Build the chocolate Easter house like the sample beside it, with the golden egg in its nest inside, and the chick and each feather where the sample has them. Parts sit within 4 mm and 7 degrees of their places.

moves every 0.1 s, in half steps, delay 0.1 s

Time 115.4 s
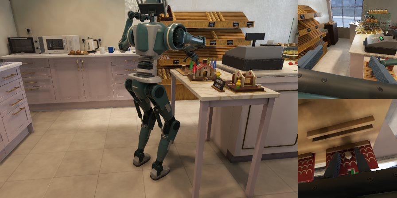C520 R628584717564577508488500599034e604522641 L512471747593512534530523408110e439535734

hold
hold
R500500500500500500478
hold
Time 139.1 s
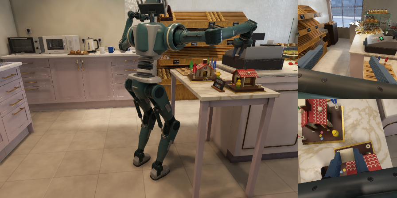C520 R655545575494587548599500512029e591508518 L512471747593512534530523408110e439535734

R536518440
R526512461
R516506477
R508502488
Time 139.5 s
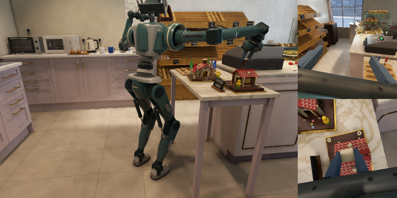C520 R661548564494588548599500513029e592508519 L512471747593512534530523408110e439535734

hold
hold
hold
R500512500
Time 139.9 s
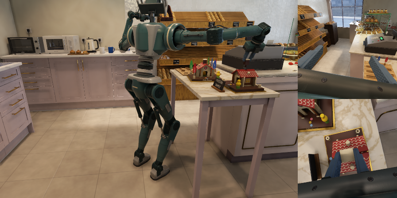C520 R662548562494588548599500512029e593508520 L512471747593512534530523408110e439535734

R499524497e497508496
R501530498
R501530498
R500526500
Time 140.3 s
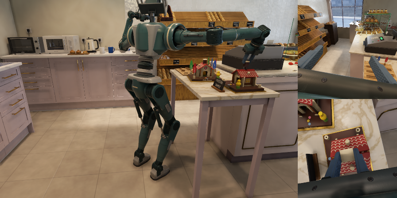C520 R662552562494588548599500513029e592509519 L512471747593512534530523408110e439535734

R500518500
R500512500
R500506500500502500515
R500502500
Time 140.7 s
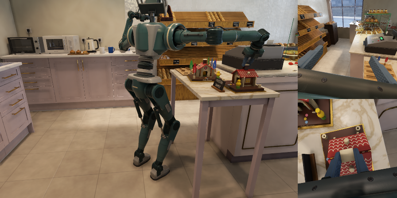C520 R662557562494588548599500513029e592509519 L512471747593512534530523408110e439535734

hold
hold
R501496498
R501476494
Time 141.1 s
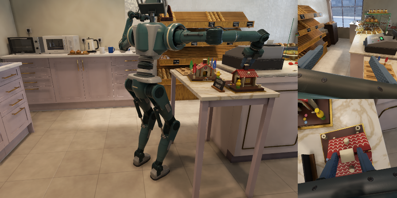C520 R662557562494588548599500512044e592509519 L512471747593512534530523408110e439535734

R501456498500500500486
R497454530
R493464568
R492480594
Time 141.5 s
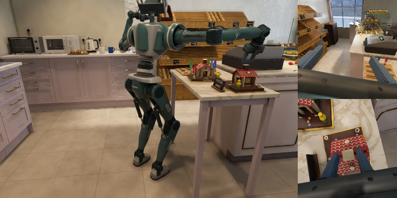C520 R662550564495588548599500511036e593508520 L512471747593512534530523408110e439535734

R492496603
R491502605
R491504605500500500500
R491506605
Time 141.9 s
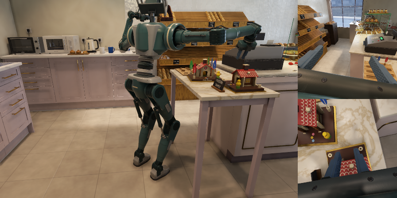C520 R661548586495588547599500512030e598508523 L512471747593512534530523408110e439535734

R491506605
R491506605
R491506605
R491506605
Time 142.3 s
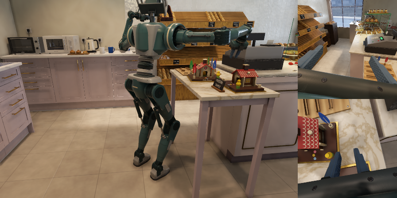C520 R659549609495588547599500512030e607510532 L512471747593512534530523408110e439535734

R491506605
R491506605e544502564 Le500502500
R491506605e543498568
R494506604
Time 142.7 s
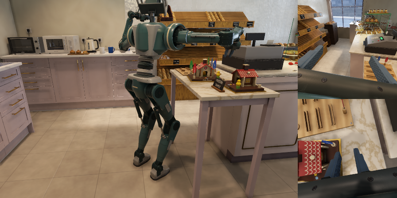C520 R657550632494588547599500512030e617511545 L512471747593512534530523408110e439535734

R492508603498500499500
R491508605
R491506605
R491506605
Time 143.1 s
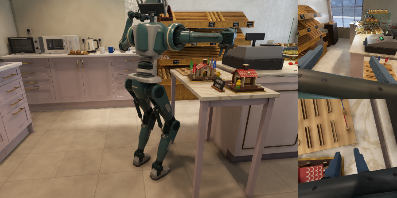C520 R655552655495588547599500512030e626512562 L512471747593512534530523408110e439535734

R492506603
R492506603
R491506605
R491506605
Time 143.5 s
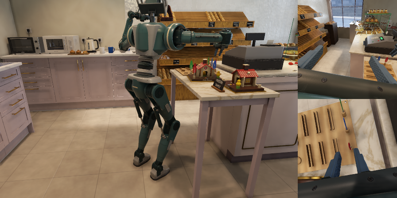C520 R653553678495588547599500512030e629513583 L512471747593512534530523408110e439535734

R491506605
R492506603
R491508600501502498500
R493506586
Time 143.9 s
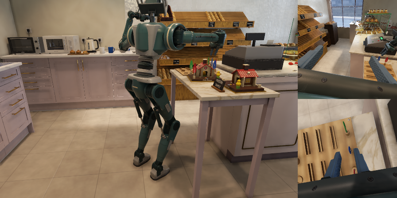C520 R651555704495588547599500512030e624513612 L512471747593512534530523408110e439535734

R496504567
R498502546
R499502529
R500502513
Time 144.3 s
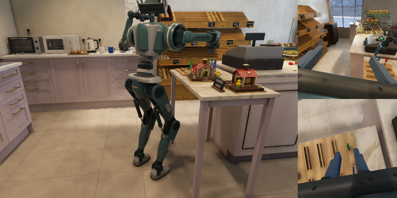C520 R649556717495588547599499511030e619512624 L512471747593512534530523408110e439535734

R501500503500500500500
hold
R500500500
R499504502
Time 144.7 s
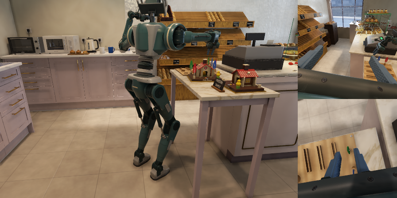C520 R649556718495588547599499511030e618512626 L512471747593512534530523408110e439535734

R500520504498500499500
R498536508
R497544512
R499542511
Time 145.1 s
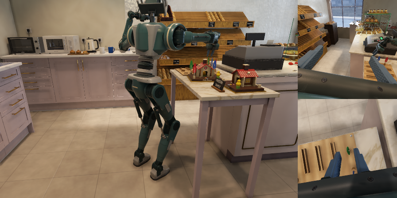C520 R649560719496589546599499511030e617514628 L512471747593512534530523408110e439535734

R500536509
R499526506
R500518504
R499512502
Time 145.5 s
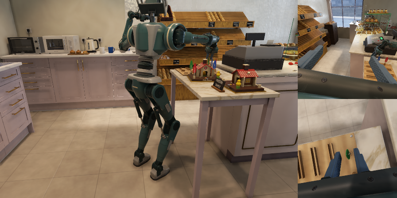C520 R649568721496589546599499511030e614517631 L512471747593512534530523408110e439535734

R499506502
hold
hold
R500498500500500500470
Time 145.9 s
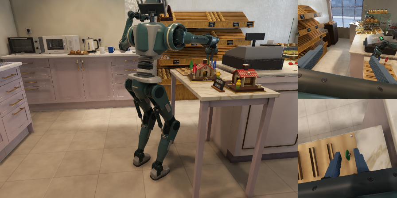C520 R649570722496589546599499511030e614518631 L512471747593512534530523408110e439535734

hold
hold
hold
hold
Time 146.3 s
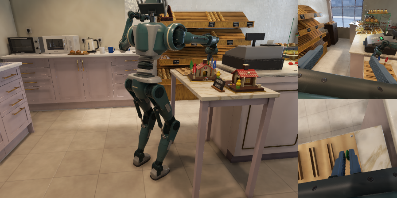C520 R649570722496589546599499511006e614518631 L512471747593512534530523408110e439535734

hold
R500498500
R500482500
R500462500
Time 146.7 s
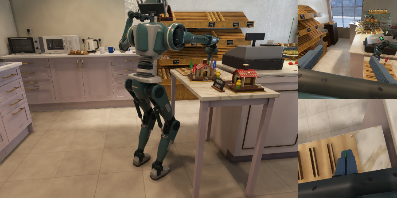C520 R649569722496589546599499511001e614518631 L512471747593512534530523408110e439535734

R501450494
R503444486
R506430470
R508418457
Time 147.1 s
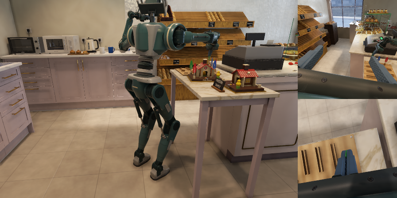C520 R650555718496589546599499511001e617511626 L512471747593512534530523408110e439535734

R508410448
R508410444
R511422432
R515438420e524470423
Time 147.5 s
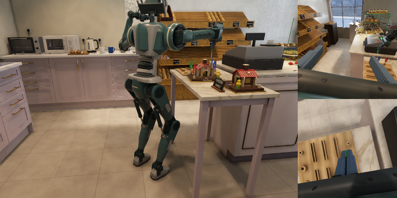C520 R651538708496589546599499511001e622505617 L512471747593512534530523408110e439535734

R517462406
R516482399
R518502395
R519516398
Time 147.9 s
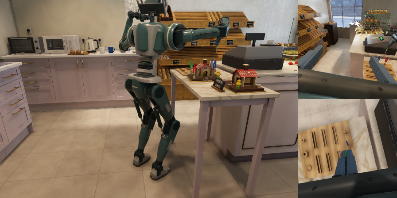C520 R655531684496589546599499511001e628502592 L512471747593512534530523408110e439535734

R519526398
R517528397
R517530397
R518530400
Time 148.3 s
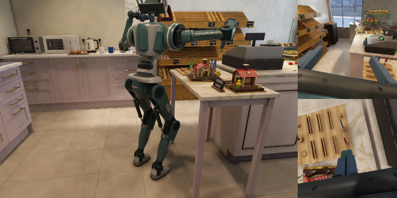C520 R659537661496589546599499511001e628507571 L512471747593512534530523408110e439535734

R518532400
R518532400
R516530399
R516530399
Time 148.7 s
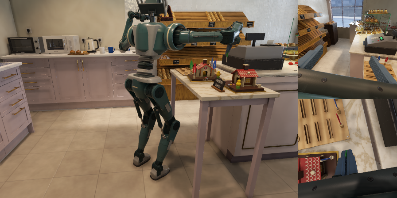C520 R663543642496589546599499511001e624509558 L512471747593512534530523408110e439535734

R519528398500498500500
R519528398
R519530398
R516530399
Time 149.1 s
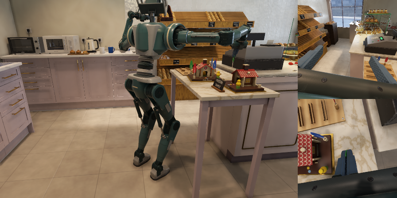C520 R667550619495588546599499512001e617511543 L512471747593512534530523408110e439535734

R517528397
R518528400
R515524414
R511518432
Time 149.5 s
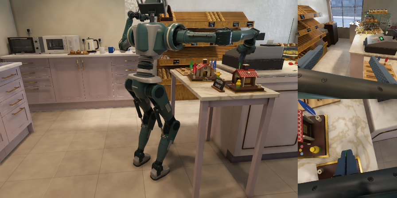C520 R671556595495589546599499512001e608510532 L512471747593512534530523408110e439535734

R508512453
R505508471
hold
R501502498
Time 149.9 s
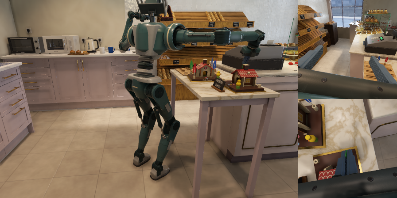C520 R672558588495589546599499512001e606510531 L512471747593512534530523408110e439535734

hold
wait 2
R500510500
R501520503497500501500
R501524503
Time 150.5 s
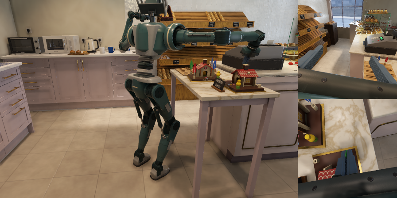C520 R672559588495589546599499512001e606510531 L512471747593512534530523408110e439535734

R500524500
R500522500
R501520503
R500516504
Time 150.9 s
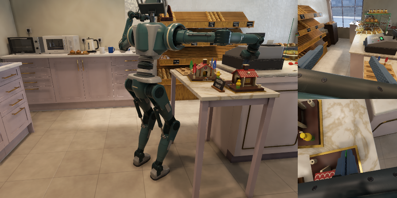C520 R672564588495589545599500512001e607510531 L512471747593512534530523408110e439535734

R500510504
R500506504
R500504504
hold
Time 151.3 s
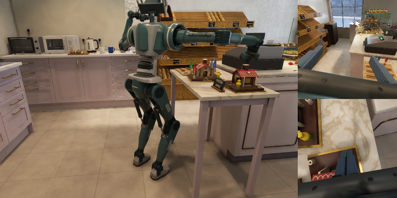C520 R672567588495590544599500512001e607511531 L512471747593512534530523408110e439535734

R500504504501498498529
hold
R500502504502500501500
hold
hold
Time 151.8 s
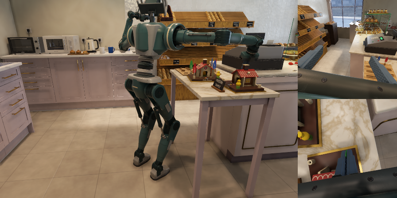C520 R672567588495590544599500512003e607511532 L512471747593512534530523408110e439535734

hold
hold
hold
R501496498
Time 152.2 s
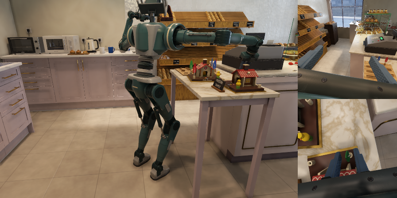C520 R672567589495589544599500512030e607511532 L512471747593512534530523408110e439535734

R501476494
R502456492
R498446504
R495446524
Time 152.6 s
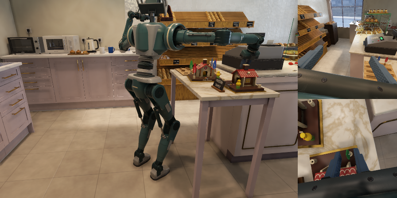C520 R672562588495589545599500512030e607510531 L512471747593512534530523408110e439535734

R489456559
R484470588
R479484601
R478492603
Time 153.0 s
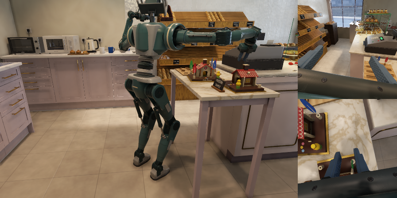C520 R670553599495589545599500512030e610510534 L512471747593512534530523408110e439535734

R478498603503500499500e530498539 Le500500500
R480502604
R480502604
R478508603
